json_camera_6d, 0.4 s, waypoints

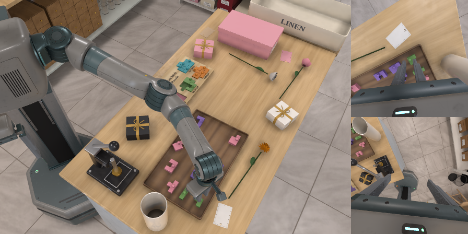R -452 127 815, 0 57 82, -89 37 -26, 128. L 98 294 1109, -1 56 83, -78 51 -36, 25. Base. Camera 1142, 0 -57 -82
{"right": {"position": [-0.452, 0.127, 0.815], "rotation": [0.448, 0.734, -0.511, -0.894, 0.367, -0.256], "gripper": 0.128}, "left": {"position": [0.098, 0.294, 1.109], "rotation": [0.624, 0.647, -0.438, -0.781, 0.513, -0.356], "gripper": 0.025}, "base": [0.000, 0.000, 0.000]}

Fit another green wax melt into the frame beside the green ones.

{"right": {"position": [-0.452, 0.126, 0.815], "rotation": [0.448, 0.733, -0.512, -0.894, 0.368, -0.255], "gripper": 0.128}, "left": {"position": [0.097, 0.309, 1.125], "rotation": [0.637, 0.635, -0.436, -0.771, 0.524, -0.362], "gripper": 0.024}, "base": [0.000, 0.000, 0.000]}
